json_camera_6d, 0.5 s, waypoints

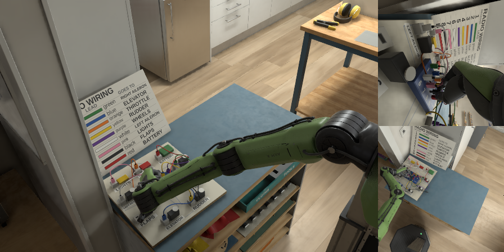R -95 205 1281, 57 14 81, -65 -52 55, 0, tips 16 38 124, 17 56 126, 6 45 63, -10 44 55. Base. Camera 1941, -4 -75 -66
{"arm": {"position": [-0.095, 0.205, 1.281], "rotation": [-0.501, 0.841, 0.203, -0.654, -0.522, 0.547], "gripper": 0.000, "thumb": [0.016, 0.038, 0.124], "index": [0.017, 0.056, 0.126], "middle": [0.006, 0.045, 0.063], "ring": [-0.010, 0.044, 0.055]}, "base": [0.000, 0.000, 0.000]}

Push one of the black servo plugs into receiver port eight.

{"arm": {"position": [-0.095, 0.207, 1.286], "rotation": [-0.500, 0.841, 0.204, -0.654, -0.522, 0.547], "gripper": 0.000, "thumb": [0.016, 0.047, 0.121], "index": [0.018, 0.046, 0.123], "middle": [0.006, 0.045, 0.063], "ring": [-0.010, 0.044, 0.055]}, "base": [0.000, 0.000, 0.000]}
